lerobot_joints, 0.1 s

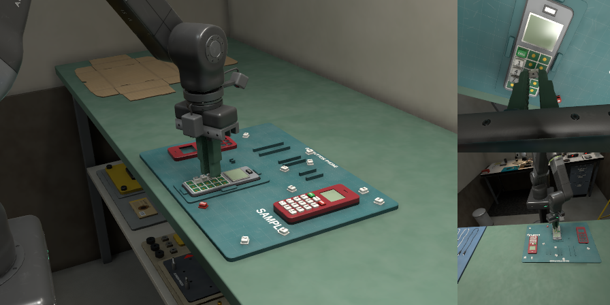R joints -29 42 99 -1 38 1, 475 156 49, 1 -1 -100, 48 -88 1, 12. Torso joints 455. Base. Camera 197 -777 507, 29 87 -40, 94 -35 -6
{"j1.pos": -29.3, "j2.pos": 42.4, "j3.pos": 99.5, "j4.pos": -0.8, "j5.pos": 38.0, "j6.pos": 1.1, "grip.pos": 11, "t1.pos": 455.3, "forward.pos": 0.0, "left.pos": 0.0, "turn_left.pos": 0.0}

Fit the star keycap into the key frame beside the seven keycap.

{"j1.pos": -33.2, "j2.pos": 41.1, "j3.pos": 103.0, "j4.pos": 0.0, "j5.pos": 36.0, "j6.pos": 23.7, "grip.pos": 8, "t1.pos": 455.3, "forward.pos": -0.2, "left.pos": -0.2, "turn_left.pos": 0.0}
